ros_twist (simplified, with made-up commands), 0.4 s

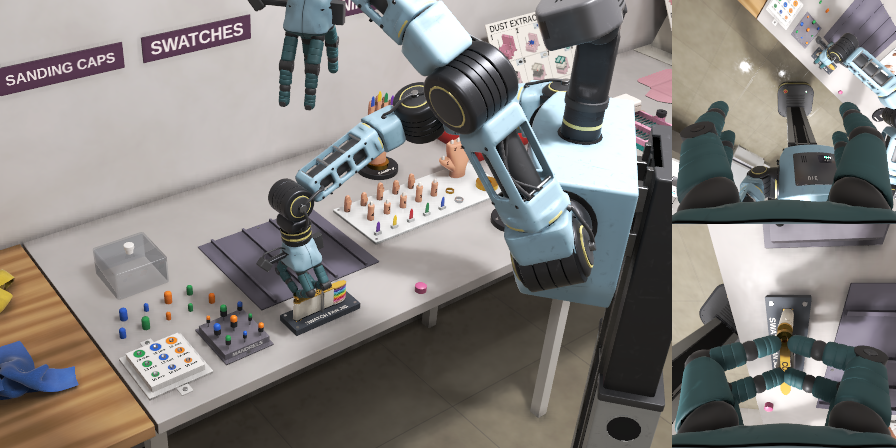R 512 -64 65, -14 -2 -99, 76 -64 -9, 5, tips 19 -10 109, 19 11 108, -19 6 107, -19 -6 107. L 454 142 624, 0 0 -100, 0 -100 0, 112, tips 19 66 131, 19 -66 131, -19 -66 131, -19 66 131. Base. Camera 130 1310 1168, 19 -81 -55, -97 -25 3

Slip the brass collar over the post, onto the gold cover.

right_twist: {linear: {x: 0.000, y: 0.001, z: -0.020}, angular: {x: 0.02, y: -0.11, z: -0.01}}
right_gripper: {position: 0.000}
right_thumb: {thumb_x: 0.000, thumb_y: 0.000, thumb_z: 0.000}
right_index: {index_x: 0.000, index_y: 0.000, index_z: 0.000}
right_middle: {middle_x: 0.000, middle_y: 0.000, middle_z: 0.000}
right_ring: {ring_x: 0.000, ring_y: 0.000, ring_z: 0.000}
left_twist: {linear: {x: 0.000, y: 0.000, z: 0.000}, angular: {x: 0.00, y: 0.00, z: 0.00}}
left_gripper: {position: 0.112}
left_thumb: {thumb_x: 0.000, thumb_y: 0.000, thumb_z: 0.000}
left_index: {index_x: 0.000, index_y: 0.000, index_z: 0.000}
left_middle: {middle_x: 0.000, middle_y: 0.000, middle_z: 0.000}
left_ring: {ring_x: 0.000, ring_y: 0.000, ring_z: 0.000}
cmd_vel: {linear: {x: 0.000, y: 0.000}, angular: {z: 0.000}}
